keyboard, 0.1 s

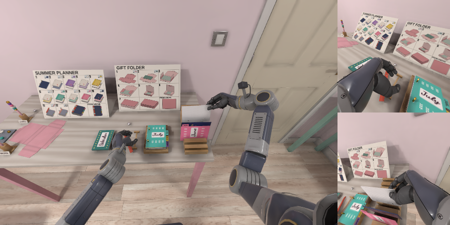R 203 464 506, -76 65 -1, 4 6 100, 0, tips 14 40 124, 24 53 125, 1 52 124, -10 42 58, -21 41 53. L -185 582 406, 43 64 63, 75 13 -64, 30, tips 15 -24 124, 24 -69 125, 7 -70 125, -10 -40 66, -21 -39 60. Base. Camera 664, 0 70 71, 100 0 0

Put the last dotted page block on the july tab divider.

R> a3 r18 k1 e1 j1 L> x1
